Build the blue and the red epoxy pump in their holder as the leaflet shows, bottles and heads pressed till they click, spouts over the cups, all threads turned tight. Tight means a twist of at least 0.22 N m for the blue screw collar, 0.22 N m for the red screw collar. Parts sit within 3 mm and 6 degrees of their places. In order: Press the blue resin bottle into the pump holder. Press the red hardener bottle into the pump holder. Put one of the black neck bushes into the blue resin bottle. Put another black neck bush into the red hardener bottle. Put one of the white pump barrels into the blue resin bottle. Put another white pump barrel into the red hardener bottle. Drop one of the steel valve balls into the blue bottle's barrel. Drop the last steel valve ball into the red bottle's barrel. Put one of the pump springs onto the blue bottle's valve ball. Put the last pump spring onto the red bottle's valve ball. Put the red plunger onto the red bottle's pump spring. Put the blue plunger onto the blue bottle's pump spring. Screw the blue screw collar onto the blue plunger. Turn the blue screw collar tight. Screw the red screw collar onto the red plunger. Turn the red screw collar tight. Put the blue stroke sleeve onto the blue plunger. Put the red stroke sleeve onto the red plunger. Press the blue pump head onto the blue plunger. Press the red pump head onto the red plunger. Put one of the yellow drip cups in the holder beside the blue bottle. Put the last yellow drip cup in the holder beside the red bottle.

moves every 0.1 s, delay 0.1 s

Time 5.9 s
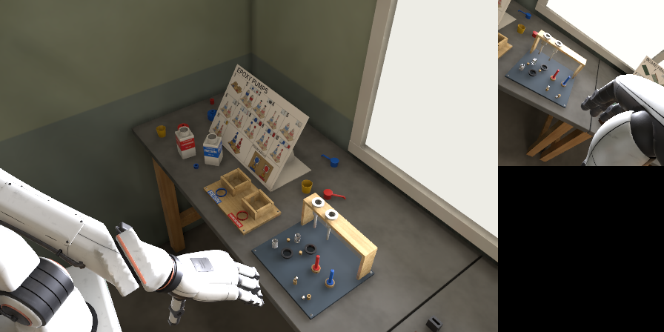C543 R481710369499600499589501546137t521485675i530648677m506649678r482650673l460647646e360626387

hold
Ri499500500m500497500
Ri497500500m500473498r500485502l500497502
Ri494500500m501437479r501441491l502469509
Ri493500499m502423446r502416458l509424494
Rm503444439r503428424l511413455
Rm502476456r501467433l506445432
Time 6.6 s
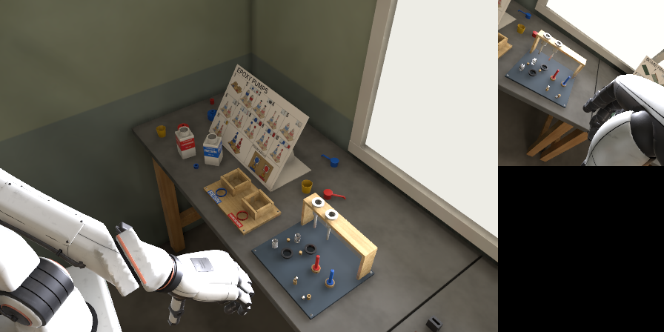C543 R481710369499600499589501546104t521484675i523646677m507574641r484574648l466590650e360626387

Rm501495483r501494464l502484451
Rm500498491r501500491l501501481
Ri499501500m500500493r501500497l501501494
R502500510500499501500t500506501i499496500l501501495
R505500526500498502500t500511501i500490500l500501496
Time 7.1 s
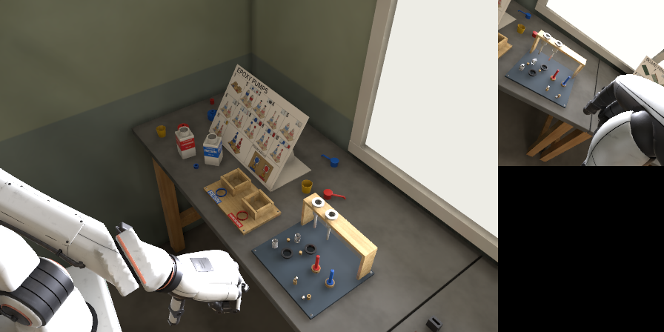C543 R481710371499600499589501546096t521486676i521642678m509562606r486557594l470555586e360625386

R509504542499498503500t500513501i500488500
R511510554499497504500t500513500i500489500
R511514560499496503500t500513500i500488500
R510516562499497501500t500513500i500488500
R508516562499497500500t500513500i500489500
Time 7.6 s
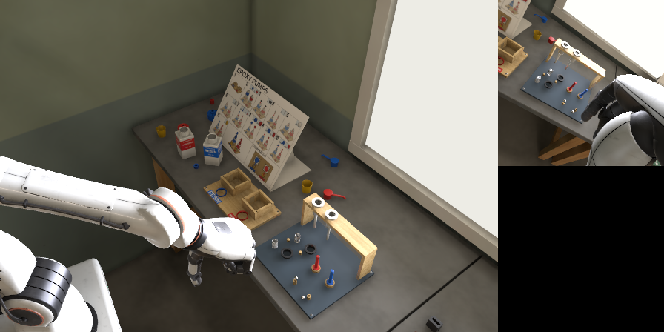C543 R487715398492600495586509551064t522507676i521622678m509562605r486557593l469555585e366623375

R507516563500497500500t500512500i500488495
R506516563501497500500t500510499i500488489
R504516562501497499500t500509494i501488482
R502515562501497498500t500510486i500496491
R500515562501497498500t501509484i501497491
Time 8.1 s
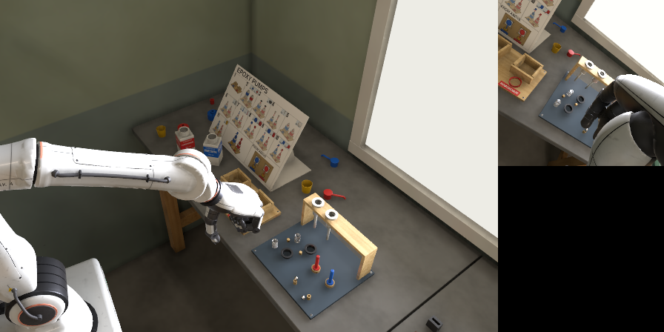C543 R490724432492599492583511555037t522525671i522603662m509562605r486557593l469555585e383621374

R498514562501497498500t500503491i501498495
R496514563502497498500t501504492i500499500
R494513562502498498500t501506494i500499505m500500498r500500499l501500498
R493513562502498498500t500502496i500500499m501500500r500500501l501500500
R491512562503497498500t499500503i501496497m500500499r500501500l501500499
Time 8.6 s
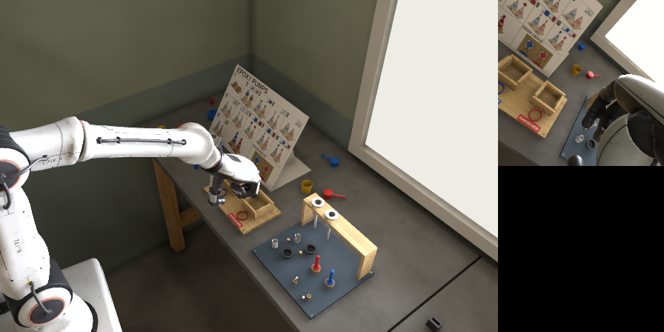C543 R488732467495599490580510559027t523533656i523602662m509562604r486557593l470556584e398622386

R490512561503497498500t499504504i501492495m500500497r500501497l500501497
R488511560503497498500t501511499i502488495m500500495r500500496l501500496
R486511561503496498500t501500498i500502500m500500501r500500501l500500501
R485511560503497498500t501495496i499507500
R484510559503497498500t500492499r500500503
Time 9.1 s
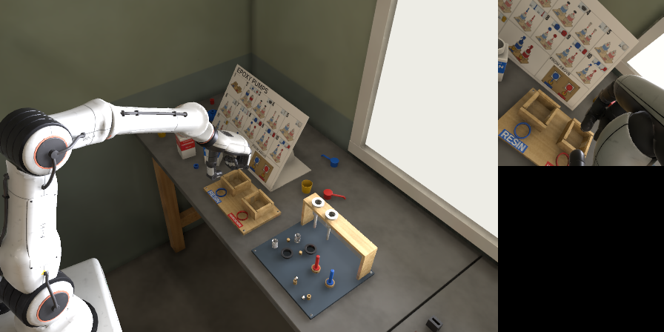C543 R483738498498600492577507564020t523537657i524595657m509562603r486557592l470556583e406626400

R482509559503496499500t500496499m500500502
R481509558504496499500i500501500
R481509558504497498500
R482507559504497498500
R484505560504496499500
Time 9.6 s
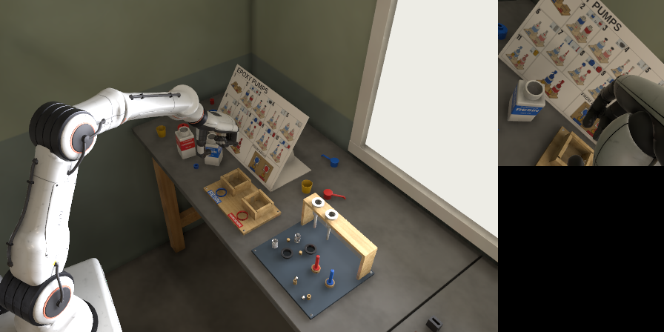C543 R473744531500600495573503569029t523531656i523601657m509562606r486557594l470556585e410636420

R487505560505496499500
R490506551505496499500
R491508538504497499500
R495506522
R498502508
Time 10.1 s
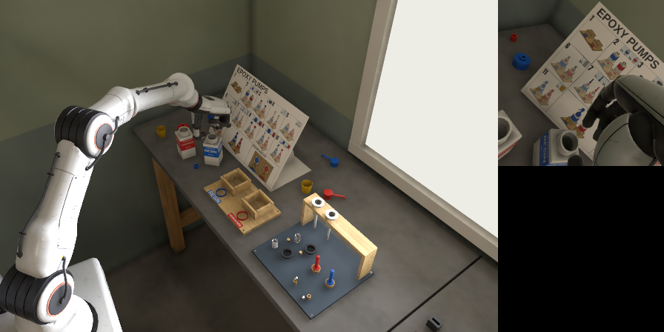C543 R467748559502600500568499573030t523531656i523601657m509562606r486557594l470556585e411652439

R501499500
hold
R501499498501499500500
hold
R501500499
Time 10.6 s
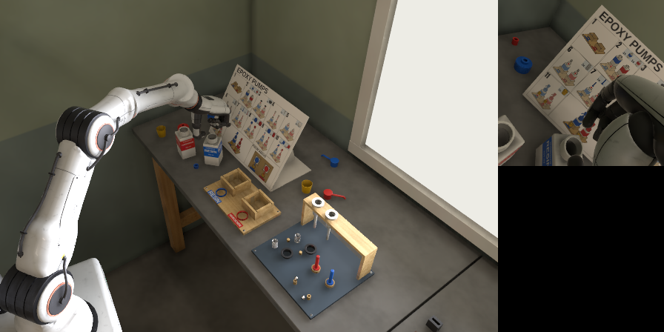C543 R467748559502600501567498574030t523531656i523601657m509562606r486557594l470556585e412651439

R503507498
R505514497
R504516498501500500500
R501514499
R499513499
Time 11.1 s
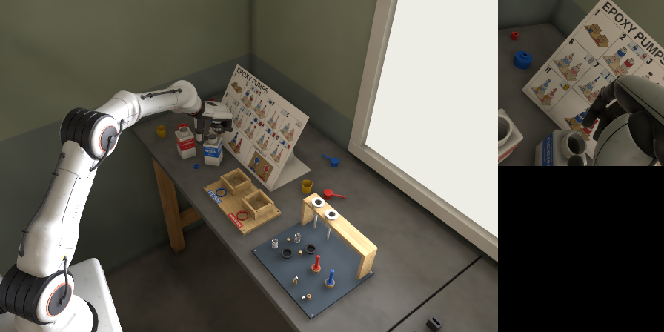C543 R469755559502600502567498574030t523531656i523601657m509562606r486557594l470556585e413654440

R499511499
R499506499
R500501498
R500501498
hold
Rt500503500i500497500
Rt501508500i501495500
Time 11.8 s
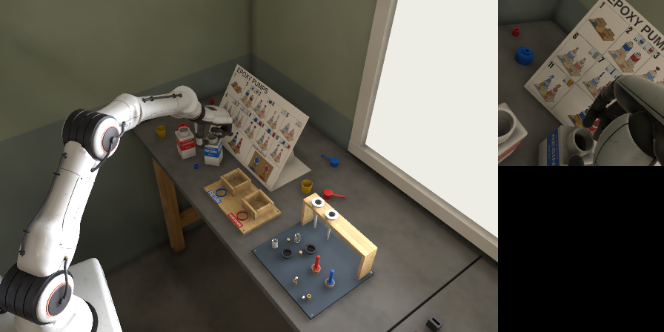C543 R469758559502600502567497574029t523531655i523601657m509562606r486557594l470556585e413655441

R499502498
Ri501494500
R499502498t500499500i500495500
Ri500495500
Rt500498500i500495500
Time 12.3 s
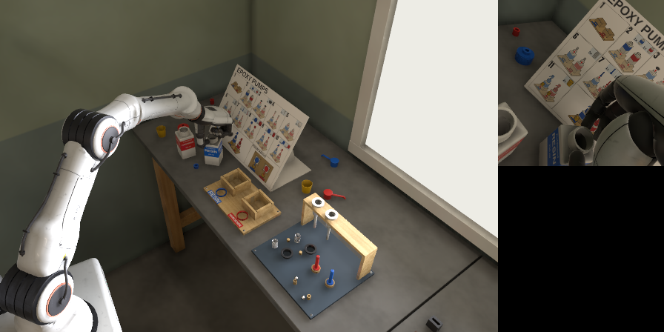C543 R469759559502600502567497574020t523536655i524593657m509562605r486557594l470556585e413655441

Ri501495500
Rt500502500i500499500
Rt501509498i501494497m500500497r500500498l501500498
R500498497t502516495i502488494m500499495r500500496l501500496
R501485495500502500500t502519493i503484492r500500496
R505470489500505499500t502517494m500500495r500500496l501501496
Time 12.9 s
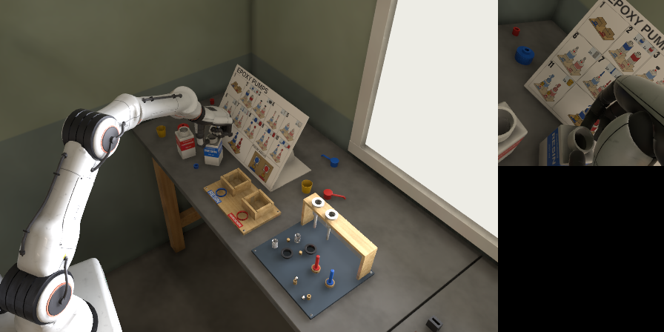C543 R469757558502600502568498573017t524539654i525591656m509561601r486557590l470556581e413654440

R513462475500513499500i503485494m500500495r500500496l501501496
R521466461500521500500t502517494i503483493r500501496
R526473454500525501500m500500496r500501496l500501497
R528480451499527500500m500500496r500501496l500501497
R529490449498528500500t501517494m500500496r499501496l500501497
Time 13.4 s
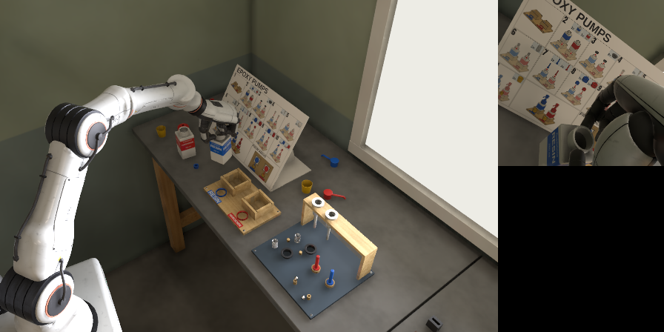C543 R480741539503600503590497543016t524539654i525591656m509561594r486558584l470558576e411642429

R528497451498526500500m500501496r499501496l500501497
R522505462498520500500
R514510474498514499500m500502498r500502498l500501498
R507508487498507499500
R502502495
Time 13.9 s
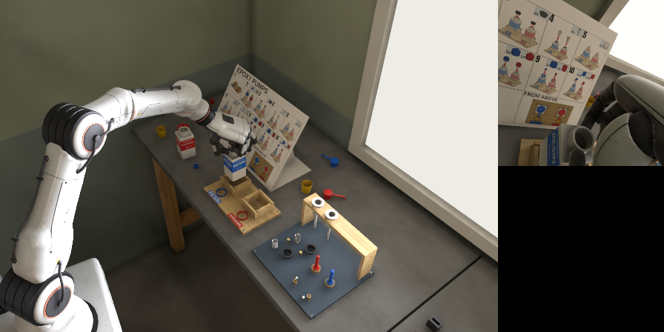C543 R490743522503600501599497512017t524539654i525591656m509563590r486560580l469559572e412641426

Rm500501499r499502499
Rt501513496i502487495
Rt501508498i502491497m500501498r499502498l500501499
Rt500507498i501492497r500501499
R499498498
Rm500500501l501499500
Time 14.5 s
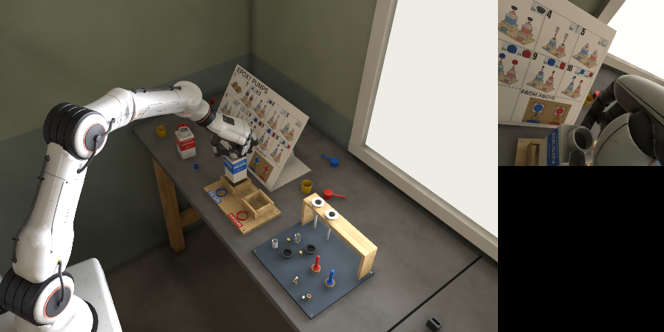C543 R490743521503600500599497512019t524538655i525592656m509565588r485561579l468560571e413641427

Rt501510497i502490496l501499501
Rt501512496i502488495
Rt501514495i502487494
Rt502516494i503484493
R500500498t502518493i503483492
R500503497501499501500
R500507497
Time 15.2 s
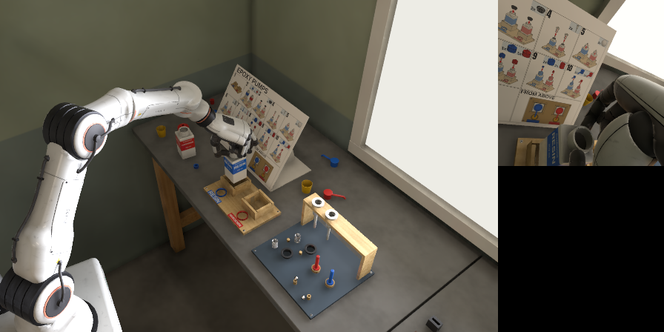C543 R490744521503600500599497512018t524539654i525591656m509565589r486562579l469559572e412641426

R499508498
R499513499
R499521499
R500522499
R500516499
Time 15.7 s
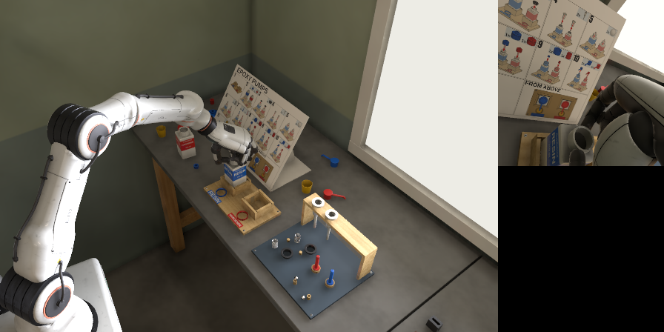C543 R490754521502600501599498513018t524539654i524591656m509565589r486562579l469559572e414643429

R499512498
R499511499
R499512498
hold
R500507498
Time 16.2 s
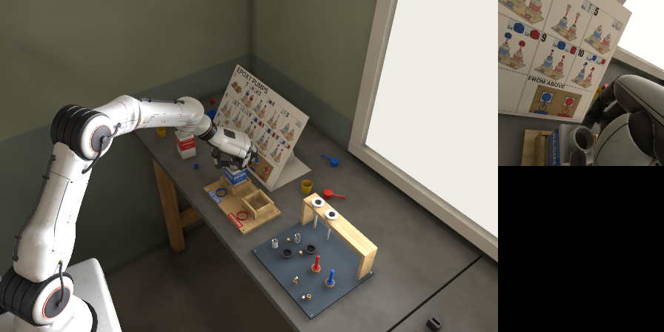C543 R490756521502600502599498513018t523538653i525591655m509565589r486562579l469559572e415644430

R499501498
R499499498
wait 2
Rt501513497i502488496
Rt500504499i500496499
Rt500499500i500501500
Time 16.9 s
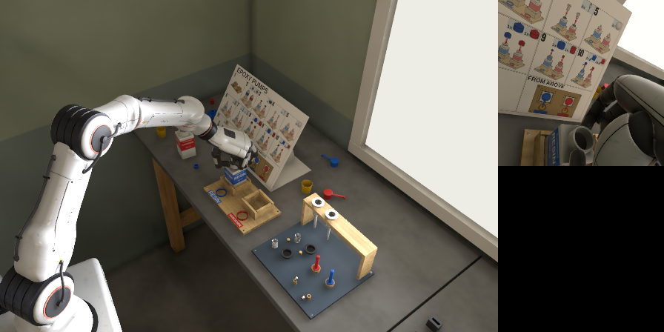C543 R490756521502600501599498513018t524538654i525591656m509565589r486562579l469559572e414644429

Rt500499500
Rt500498500i500501500
Rt500498500i500502500
Rt499494501i499508500m500499503r500499502l500499502
Rt498492504i499510501m500498509r500498506l501498505
Rt498492505i498510502m500497511r500495507l502496506
Rm500498511r500498508l501498507
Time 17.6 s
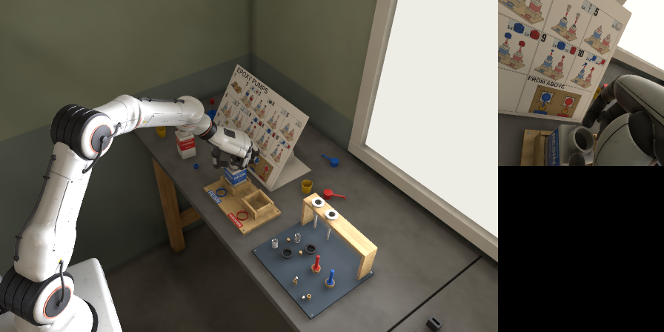C543 R490755521502600501599498513028t522533655i523602656m509562597r486559584l469557576e414644429

R499498498t498493505i499500501m500500507
R498486498i500498500m500501505r500501505l500500504
R495474501500498500500t498493504r500500503l501499503
R484470514500492499500t501501498r500500503l501500502
R472477527500486500500t502505496r500499502l501500502
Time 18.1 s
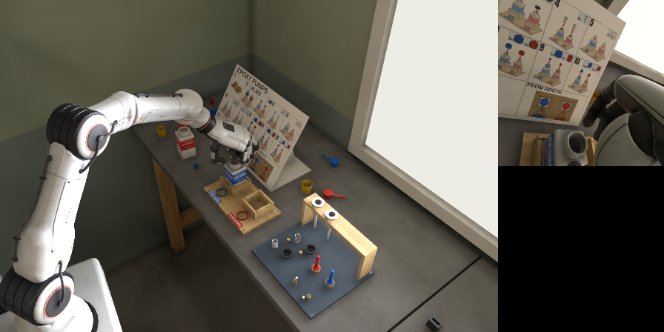C543 R487747524502600501598498518035t520526660i523602657m509562605r486558592l470555583e412641427

R462487536500481500500t503505496r500499502
R459496539500479500500t501503498
R457500540500478500500
R457501541500478500500
R457500541501478500500
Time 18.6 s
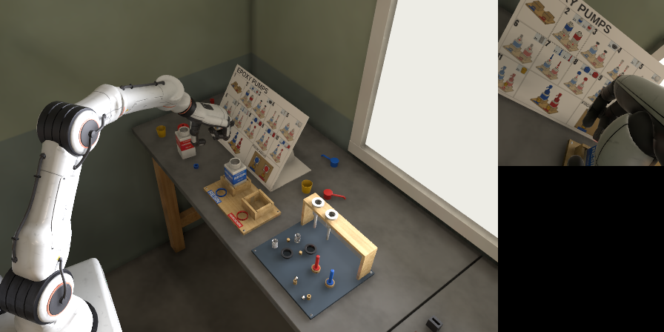C543 R465744546503600500584498554030t523531656i523602657m509562605r486557593l470556584e407643432

R457500541501478500500
R457501541501477501500
R460503538501479501500
R469505530502484501500
R478506520502489501500
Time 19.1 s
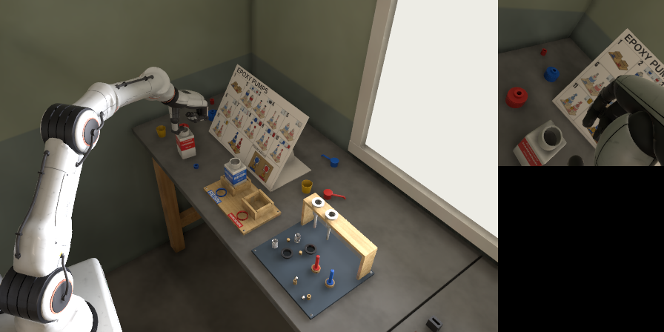C543 R446746565503600500560499580030t523531656i523602657m509562605r486557593l470556584e404649439

R489504509502494501500
R497501502
hold
hold
R500508499
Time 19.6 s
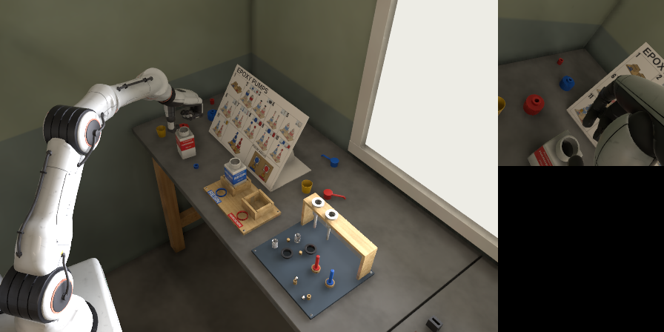C543 R441748570502600501554498584030t523531656i523602657m509562605r486557593l470556584e403652442

R500516499501500500500
R500519499
R500515498
R500512498
R500510499
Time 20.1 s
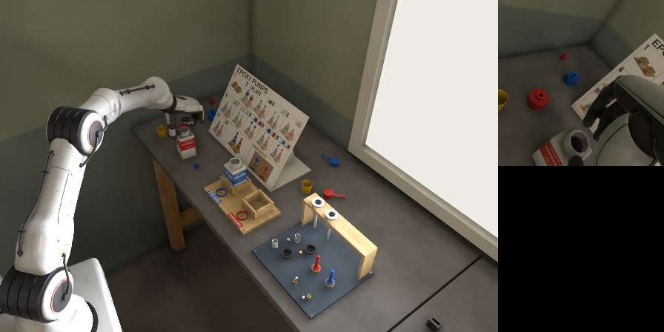C543 R442757570502600502554497584030t523531656i523602657m509562605r486557593l470556584e404655444

R500506499
hold
hold
Rt501504499i501495499
hold
Rt501504499
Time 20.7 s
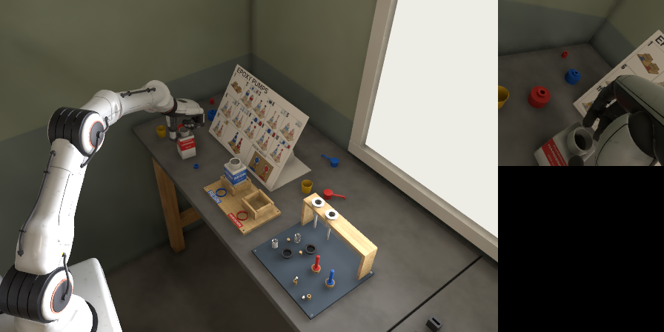C543 R442758570502600502554497584029t523532655i523601657m509562605r486557593l470556584e404655444

Ri501495500
Rt501505500
Ri500495500
Ri500495500
Rt500501499i500497499
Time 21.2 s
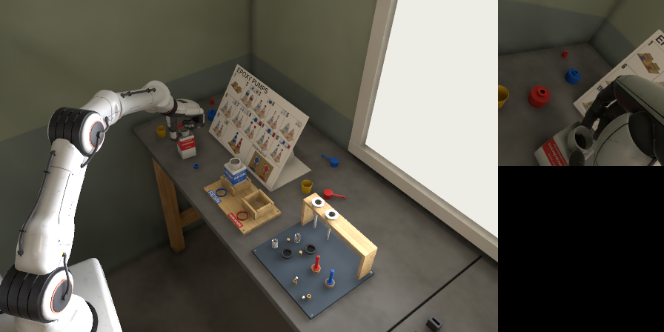C543 R442758570502600502554497584019t524538655i524594657m509562605r486557593l470556584e404655444

Rt501508497i502491496m500500496r500501497l500500497
Rt501515494i503485493r500500496l501500496
R500489498t501517494i503484493m500500495r500500496
R501471497t502518494i503483493m500500495r500500496l501501496
R506453492r500500496
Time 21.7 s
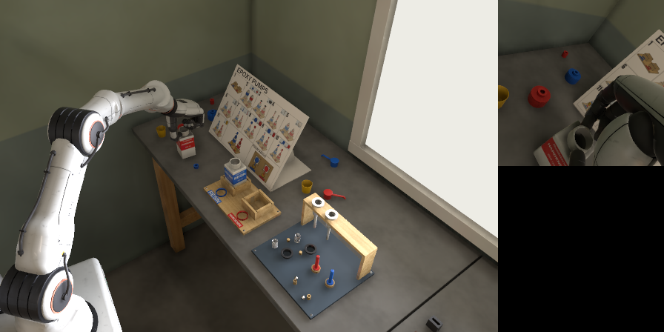C543 R442756569502600502554497584017t524539654i525592656m509562600r486557589l470556581e404653443

R513443484500499500500t502516495i502485494m500500496r500501496l501501497
R523446474500498501500t502518494i502483493m500500496r500501496l500501497
R532456464500497501500m500500496r500501496l500501497
R538467456m500500496r499501496l500501497
R541475453499498501500m500500496r499501497l500501497
